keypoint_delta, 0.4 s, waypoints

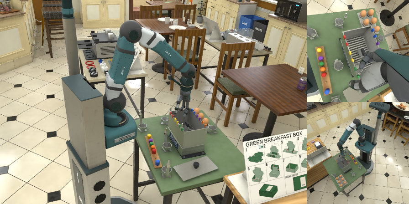R 165 761 1201, -40 80 -44, 54 60 59, 46, tips 15 34 125, 23 71 98, 4 120 123. Base. Camera 1033, 2 51 86, 100 -5 0

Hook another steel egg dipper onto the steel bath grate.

R449507531586502458538497475t500500500i500500500m500500500 B500500500
